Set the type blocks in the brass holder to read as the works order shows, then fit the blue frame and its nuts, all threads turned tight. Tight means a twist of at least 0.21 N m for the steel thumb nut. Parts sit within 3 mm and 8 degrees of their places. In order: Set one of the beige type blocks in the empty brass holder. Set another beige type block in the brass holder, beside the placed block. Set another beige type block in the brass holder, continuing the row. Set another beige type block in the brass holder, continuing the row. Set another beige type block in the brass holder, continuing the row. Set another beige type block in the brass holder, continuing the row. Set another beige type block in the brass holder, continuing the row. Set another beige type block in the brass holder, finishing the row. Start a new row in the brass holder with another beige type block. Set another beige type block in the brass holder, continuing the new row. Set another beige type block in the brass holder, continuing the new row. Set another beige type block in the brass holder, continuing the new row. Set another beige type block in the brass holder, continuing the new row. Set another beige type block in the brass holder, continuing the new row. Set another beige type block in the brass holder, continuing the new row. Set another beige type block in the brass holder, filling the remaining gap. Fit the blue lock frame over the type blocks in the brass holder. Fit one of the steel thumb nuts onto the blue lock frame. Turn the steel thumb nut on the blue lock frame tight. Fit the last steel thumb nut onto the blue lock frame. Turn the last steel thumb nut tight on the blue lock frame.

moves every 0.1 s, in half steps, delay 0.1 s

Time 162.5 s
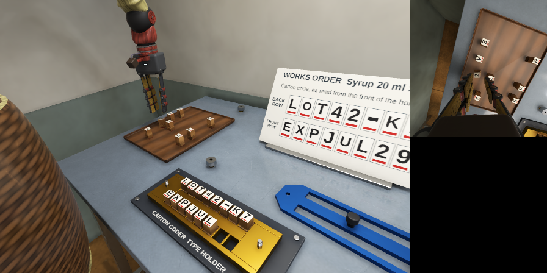C528 R451569440500600499593500462030e429415380

R500516502
R500510498
hold
hold
hold
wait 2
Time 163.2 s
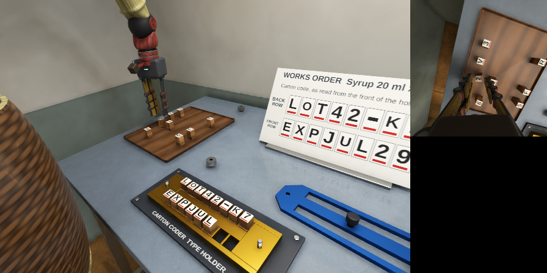C528 R451572442500600500592500461030e429418383

R503498495
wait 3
R500496498
hold
hold
R500500498
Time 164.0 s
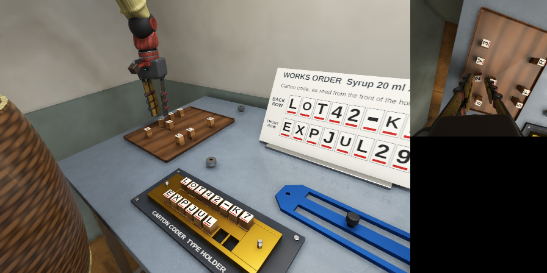C528 R451573441500600500592500461030e429418382

R500504498
R500514498500498500500
R500522498
R500522498
R500518500502500500486
